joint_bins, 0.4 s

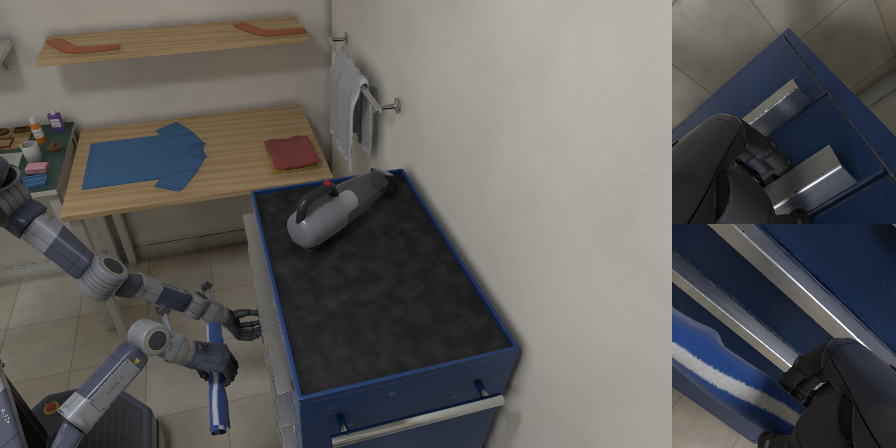R joints 56 55 -86 103 33 -72 40, 519 -192 764, -1 0 -100, 100 7 -1, 28, tips 16 22 125, 21 67 126, 4 65 126, -13 64 122, -27 61 109. L joints -32 51 121 31 16 -8 66, 658 138 532, 99 -1 -15, 15 0 99, 20, tips 15 -22 124, 21 -57 126, 4 -57 125, -12 -58 122, -28 -61 109. Torso joints 459. Base. Camera 609 -949 1826, 20 74 -64, 97 -26 0

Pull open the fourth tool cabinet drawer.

134 116 115 119 115 144 127 35 128 128 128 128 128 128 128 128 128 128 128 128 128 128 128 128 128 127 128 129 128 128 14 128 117 126 128 134 126 128 131 127 128 132 128 128 127 128 128 128 128 128
